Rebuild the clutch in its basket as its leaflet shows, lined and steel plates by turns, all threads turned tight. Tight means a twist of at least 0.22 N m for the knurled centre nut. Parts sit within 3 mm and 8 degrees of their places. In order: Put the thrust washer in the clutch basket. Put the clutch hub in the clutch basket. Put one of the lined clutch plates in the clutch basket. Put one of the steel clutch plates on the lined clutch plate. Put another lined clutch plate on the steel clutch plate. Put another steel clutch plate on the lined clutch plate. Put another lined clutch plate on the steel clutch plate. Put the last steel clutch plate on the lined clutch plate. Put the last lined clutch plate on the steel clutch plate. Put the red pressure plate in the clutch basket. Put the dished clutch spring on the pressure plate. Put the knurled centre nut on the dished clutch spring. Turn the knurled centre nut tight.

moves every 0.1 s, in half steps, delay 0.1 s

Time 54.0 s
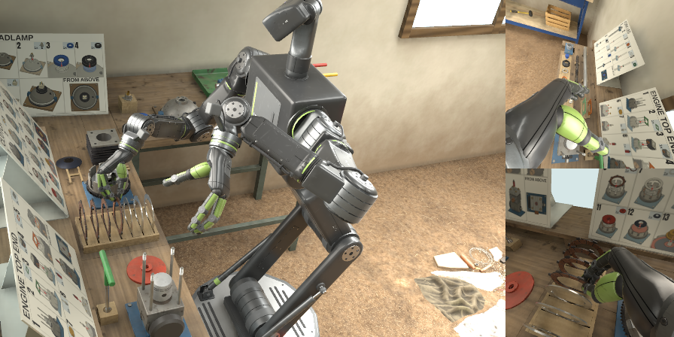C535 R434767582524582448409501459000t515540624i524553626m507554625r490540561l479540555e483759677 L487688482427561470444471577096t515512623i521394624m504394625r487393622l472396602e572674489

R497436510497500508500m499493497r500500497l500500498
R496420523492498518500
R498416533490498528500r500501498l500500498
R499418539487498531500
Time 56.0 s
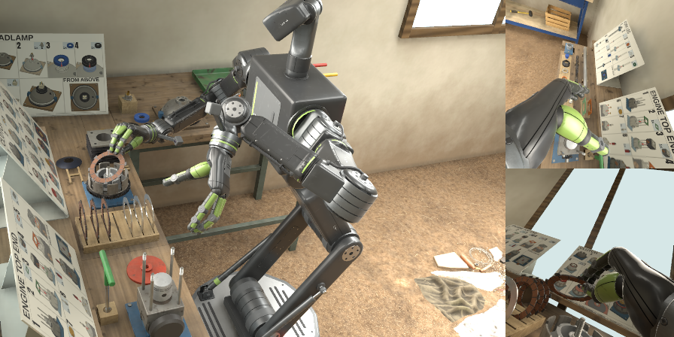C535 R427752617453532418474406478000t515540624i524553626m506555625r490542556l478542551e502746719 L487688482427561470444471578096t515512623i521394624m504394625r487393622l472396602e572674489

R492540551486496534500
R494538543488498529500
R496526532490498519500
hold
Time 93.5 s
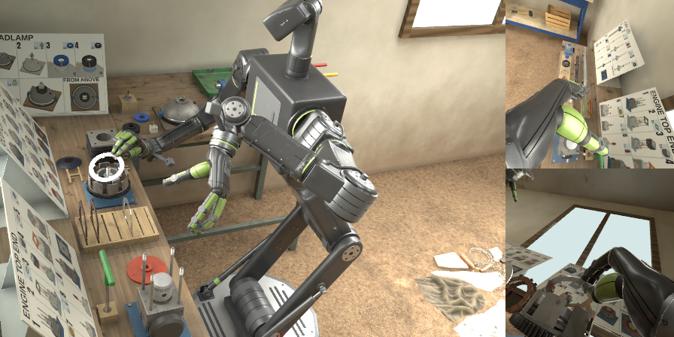C535 R425762627450502414504400495000t515541624i523553625m506553625r490543556l478541551e503756707 L487688482427561470444471577096t515512623i521394624m504394625r487393622l472396602e572674489

R504508505494502496500
R509514505491504493500
R509518505
R503516503
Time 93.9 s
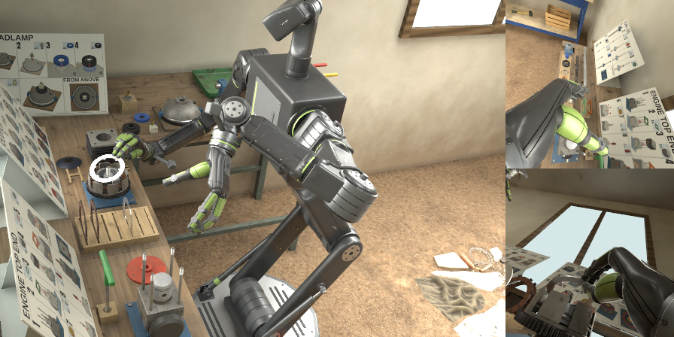C535 R426764628448500414500400499000t515541624i523553625m506553625r490543556l478541551e504757706 L487688482427561470444471577096t515512623i521394624m504394625r487393622l472396602e572674489

R501514502
R501514502
R503510501
Rt502508497i499495498m499494497
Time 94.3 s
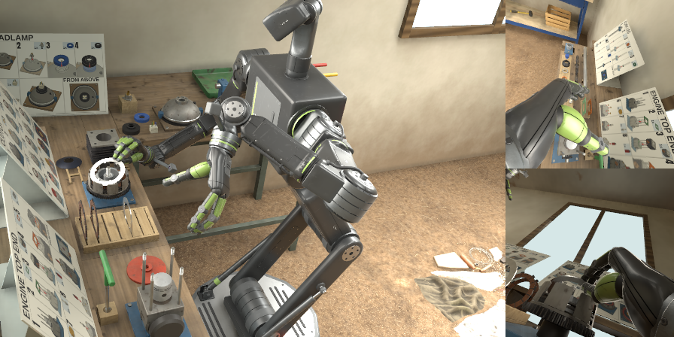C535 R426767628448500415500400500000t515541624i523553625m506553625r490543556l478541551e504758704 L487688482427561470444471577096t515512623i521394624m504394625r487393622l472396602e572674489

Rt501503499i500498499m500498499
Rt500498500i500501500m500501500
Rt500496500i500503500m500503500
hold
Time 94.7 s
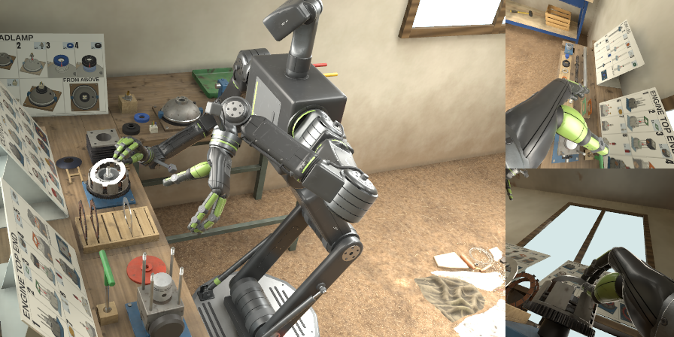C535 R426768628448500415500400500000t515541623i524555626m506555626r490543556l478541551e504758704 L487688482427561470444471578096t515512623i521394624m504394625r487393622l472396602e572674489

hold
R501500502t500496501
R505498511t500495502
R509496522
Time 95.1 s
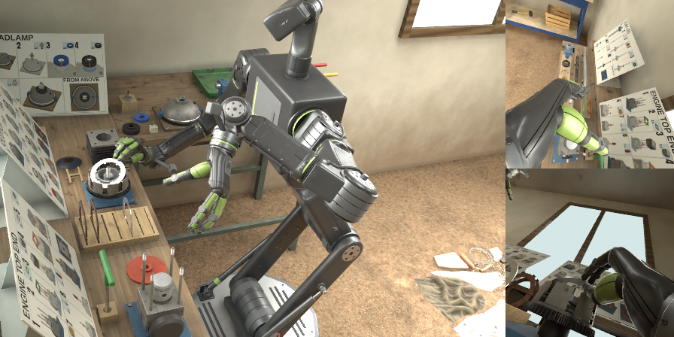C535 R426768628448500415500400499002t515539623i524557625m506557625r490543556l478541551e504758704 L487688482427561470444471577096t515512623i521394624m504394625r487393622l472396602e572674489

R515496533t500497501
R517494536t500500499
R512496525t500502500i500501500m500501500r500499502l500499501
Rt500501500r500500504l500498505
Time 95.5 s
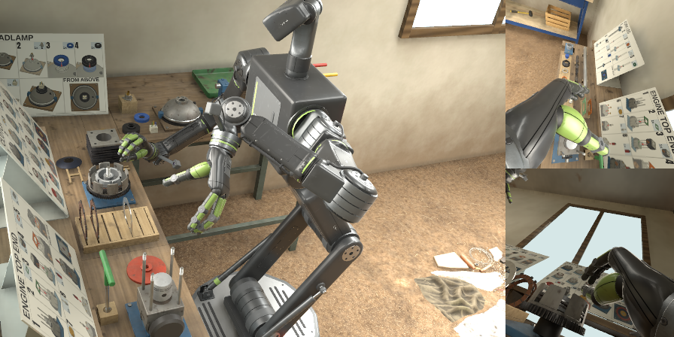C535 R429767635448500415500400499005t515536624i524557625m506557625r490543556l478541551e507756708 L487688482427561470444471577096t515512623i521394624m504394625r487393622l472396602e572674489

Rr500499505l500499504
R500498500t500499500r500499503l500499503
R501494502r500497504l501499504
R501470502l501499504
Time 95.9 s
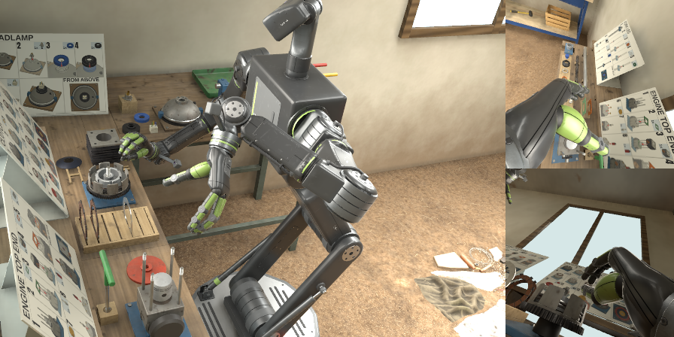C535 R429767635448500415500400500006t515536624i524557625m506558625r490542561l478540555e507756709 L487688482427561470444471577096t515512623i521394624m504394625r487393622l472396602e572674489

R499444498499500498500t500497500i500503500m500503500r500498503l501500504
R491430493500502496500r500500502
R477428486501504491500i500503500
R455428473501506482500r500501501
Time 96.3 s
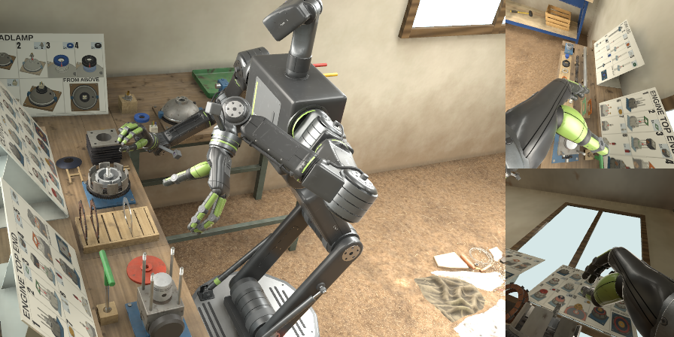C535 R427756634447502415498400499011t515534624i524560625m506560625r490540565l479539559e508753713 L487688482427561470444471577096t515512623i521394624m504394625r487393622l472396602e572674489

R437430461505508474500
R429440453505510470500r500500501
R428458451505512465500
R431472448505512464500
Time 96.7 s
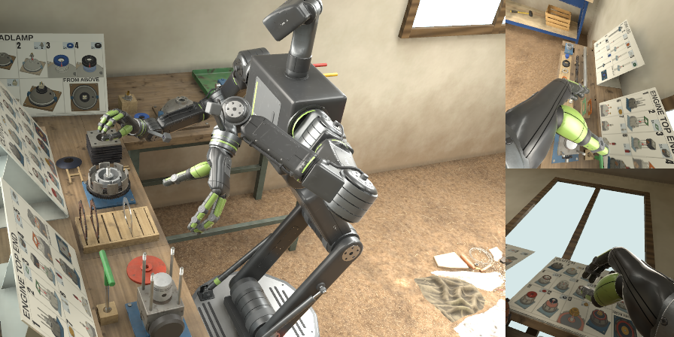C535 R414743625445515418478402497012t515533624i524561625m506560625r490540566l479539560e503752713 L487688482427561470444471577096t515512623i521394624m504394625r487393622l472396602e572674489

R438482448504512462500
R447490448504512462500
R453494448504512462500
R463494446504508462500
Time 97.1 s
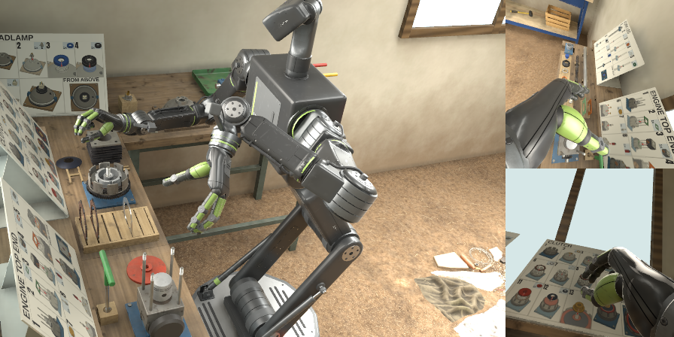C535 R401740614445534423452413496012t515533624i524561625m506560625r490540566l479539560e496756703 L487688482427561470444471577096t515512623i521394624m504394625r487393622l472396602e572674489

R472494447504506462500
R482494449506502461500
R488496449506500463500e462498444
R494496453506496463500e456490455
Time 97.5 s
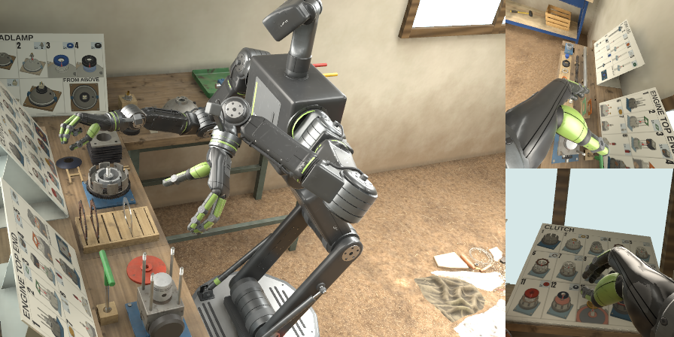C535 R396740603456551426429430494012t515533624i524561625m506560626r490540566l479539560e490760687 L487688482427561470444471577096t515512623i521394624m504394625r487393622l472396602e572674489

R499496455508494462500e454484461
R509494458509490464500
R517494461510488466500
R523498467512486467500
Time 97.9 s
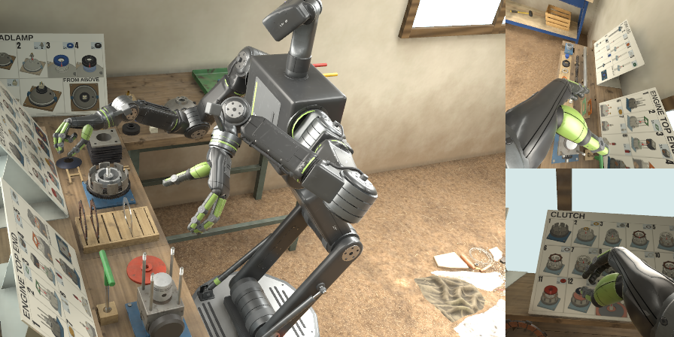C535 R397740592477565428413453486012t515533624i524561625m506560625r490540566l479539560e480757679 L487688482427561470444471577096t515512623i521394624m504394625r487393622l472396602e572674489

R528502469515484468500
R534506471515482468500
R538516476518482469500
R544538480520484470500
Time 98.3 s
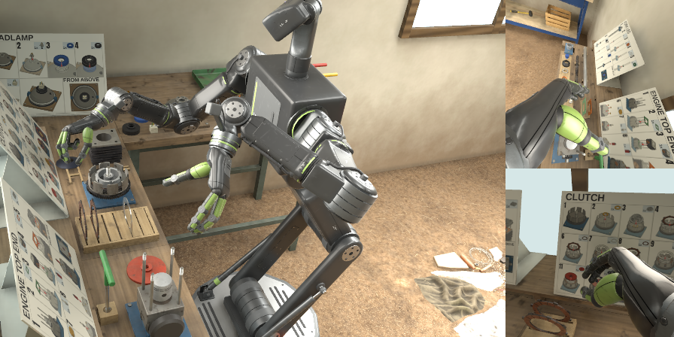C535 R404742585502575434407477471012t515533624i524561625m506560625r490540566l479539560e472751675 L487688482427561470444471577096t515512623i521394624m504394625r487393622l472396602e572674489

R548558485519484473500
R544564486517488478500
R535558486514492486500
R525548481
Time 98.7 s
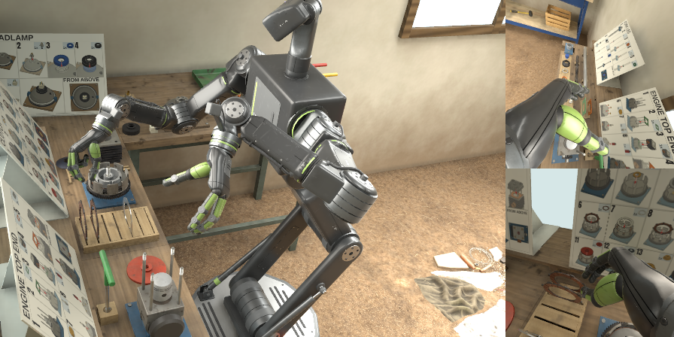C535 R414754582522582447409498460012t515533624i524561625m506560625r490540566l479539560e470750672 L487688482427561470444471577096t515512623i521394624m504394625r487393622l472396602e572674489

R516538481501498497500
R509522490
hold
hold
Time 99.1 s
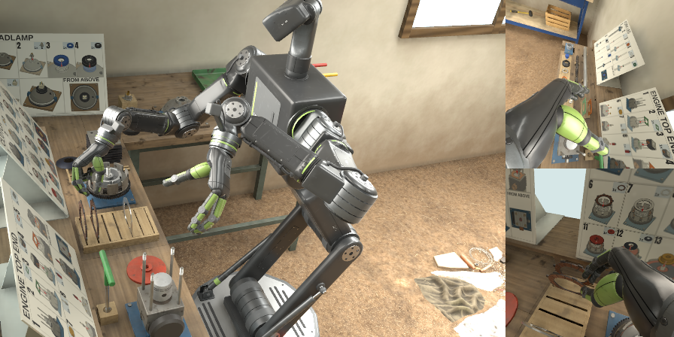C535 R417762578525582448409501458012t515533624i524561625m506560626r490540566l479539560e472752670 L487688482427561470444471577096t515512623i521394624m504394625r487393622l472396602e572674489

hold
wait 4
R505510496
R508520488
R511526485
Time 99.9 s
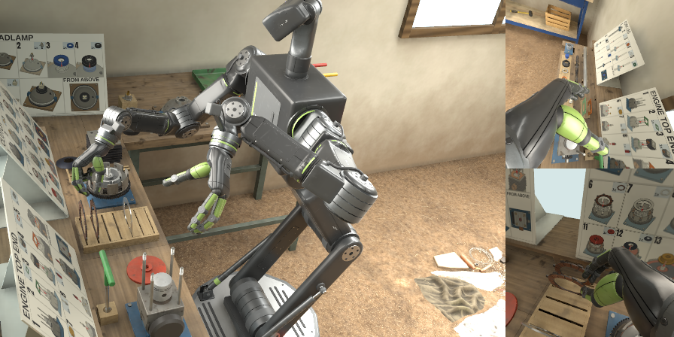C535 R417762578525582448409501458012t515533624i524561625m506560625r490540566l479539560e472752670 L487688482427561470444471577096t515512623i521394624m504394625r487393622l472396602e572674489

R510522487
R506512493
R502502499
hold
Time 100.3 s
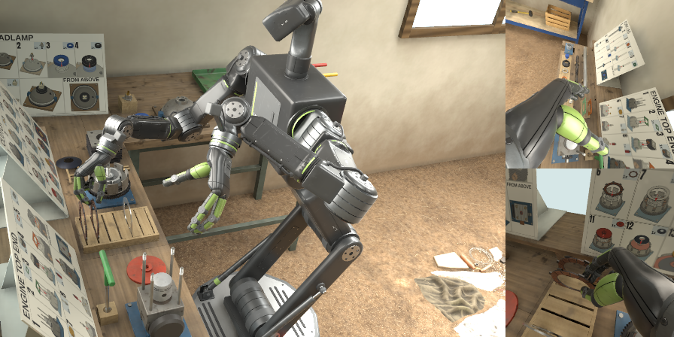C535 R419767575525582448409501458012t515533624i524561625m506560625r490540566l479539560e474754668 L487688482427561470444471577096t515512623i521394624m504394625r487393622l472396602e572674489

Rt500504500i500495500m500495500
hold
Rt500504500i500495500m500494500
Rt500504500i500494500m500494500
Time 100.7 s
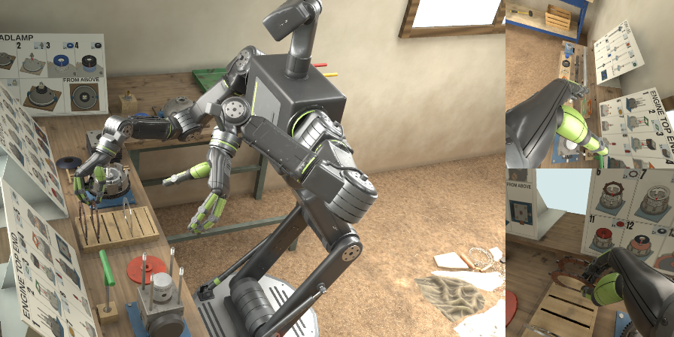C535 R419767575525582448409501458006t515536624i524558626m506557626r490540566l479539560e474754668 L487688482427561470444471577096t515512623i521394624m504394625r487393622l472396602e572674489

Rt500504500i500495500m500494500
Rt500504500i500495500m500500499
Rt501504498i499498498m500497497
Rt501510496i498496497m500494496r500500498l500500498
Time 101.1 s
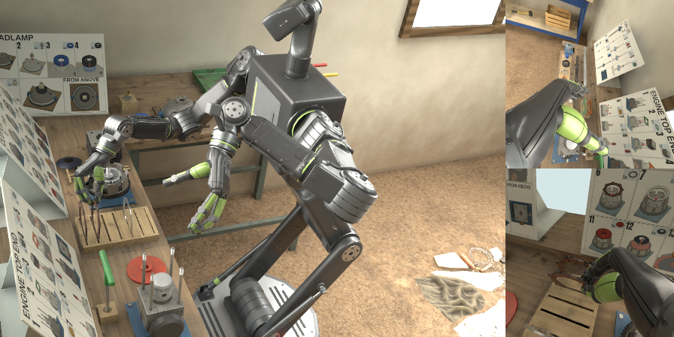C535 R419767575525582448409501458001t515538625i524553626m506554627r490540566l479539560e474754668 L487688482427561470444471577096t515512623i521394624m504394625r487393622l472396602e572674489

Rt502514494i498494496m499491496r500500497
Rl501500497
Rr500500497
Rr500500497l501501497
